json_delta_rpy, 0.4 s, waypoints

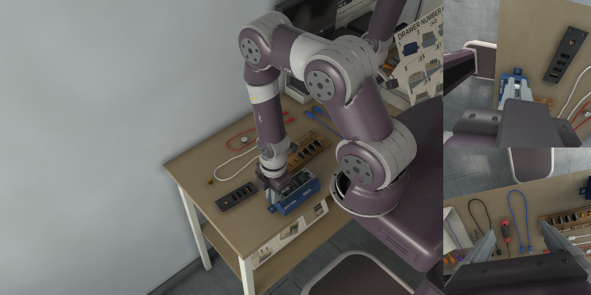R 339 -191 155, -1 0 -100, 0 100 0, 94. L 303 212 69, 0 0 -100, 100 -1 0, 13. Base. Camera -156 618 940, 60 -34 -73, -59 -80 -11

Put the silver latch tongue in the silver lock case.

{"right": {"position": {"x": 0.1, "y": 0.0, "z": -0.1}}, "left": {"position": {"x": 0.5, "y": -0.3, "z": -9.2}, "grip": 0.00}}
